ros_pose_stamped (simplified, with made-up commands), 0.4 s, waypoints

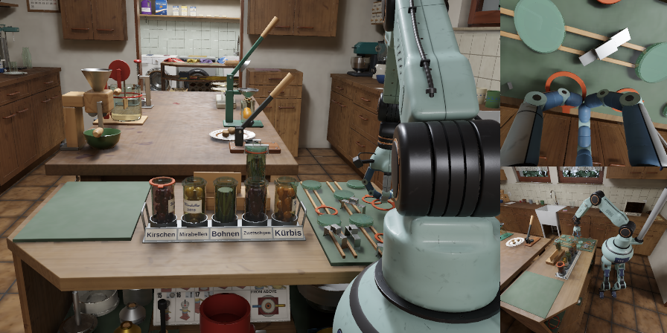R -376 -447 46, -1 0 -100, -61 -79 1, 4, tips 0 -11 133, 8 6 132, -7 6 132. Base. Camera 407 341 465, -42 -86 -30, -90 43 3
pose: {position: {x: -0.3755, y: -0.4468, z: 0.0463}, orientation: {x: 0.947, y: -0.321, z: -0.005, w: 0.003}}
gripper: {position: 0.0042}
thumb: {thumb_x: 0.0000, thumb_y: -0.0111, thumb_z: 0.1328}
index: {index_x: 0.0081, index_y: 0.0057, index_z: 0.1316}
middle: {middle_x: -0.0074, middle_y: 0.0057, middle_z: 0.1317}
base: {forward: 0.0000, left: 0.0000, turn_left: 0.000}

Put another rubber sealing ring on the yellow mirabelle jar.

pose: {position: {x: -0.2725, y: -0.5002, z: 0.1292}, orientation: {x: 0.869, y: -0.493, z: -0.027, w: -0.002}}
gripper: {position: 0.0003}
thumb: {thumb_x: 0.0000, thumb_y: -0.0062, thumb_z: 0.1289}
index: {index_x: 0.0050, index_y: 0.0006, index_z: 0.1286}
middle: {middle_x: -0.0046, middle_y: 0.0009, middle_z: 0.1294}
